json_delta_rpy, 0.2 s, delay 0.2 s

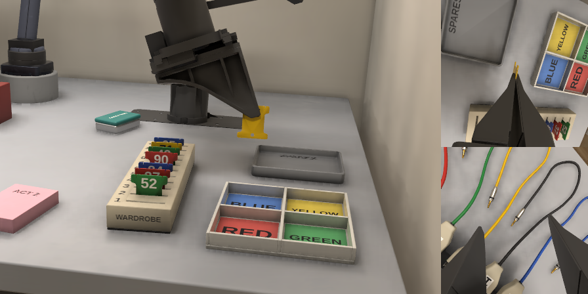R 319 -318 854, 53 23 -81, 76 -56 34, 75. L 303 421 830, 17 36 -92, 97 8 22, 1. Camera 949 472 984, -95 -13 -30, -15 99 4

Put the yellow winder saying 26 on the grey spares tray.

{"left": {"position": {"x": -13.8, "y": 6.4, "z": -13.0}, "rotation": {"roll": -0.1, "pitch": -0.5, "yaw": 0.3}, "grip": 0.00}}
